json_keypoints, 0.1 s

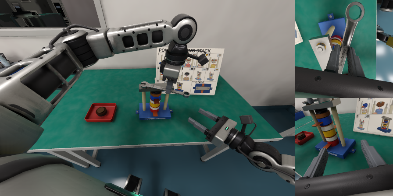R 411 -108 129, 57 81 -17, 82 -57 0, 68. L 444 31 220, 0 1 -100, -100 7 0, 17. Base. Head 17 46. Camera 117 24 490, 66 21 -72, 30 -95 0
{"right": {"points": [343.3, -204.5, 149.6, 375.0, -82.2, 129.4, 447.4, -132.9, 129.5]}, "left": {"points": [443.6, 30.9, 340.5, 425.4, 32.8, 220.4, 462.0, 30.1, 220.5]}, "base": [0.0, 0.0, 0.000], "head": [0.305, 0.801]}

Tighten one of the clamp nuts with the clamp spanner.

{"right": {"points": [342.9, -204.3, 149.8, 374.7, -82.1, 129.6, 447.0, -132.8, 129.7]}, "left": {"points": [421.4, 34.4, 337.5, 411.9, 37.3, 217.5, 431.4, 32.7, 217.5]}, "base": [0.0, -0.1, 0.000], "head": [0.303, 0.798]}
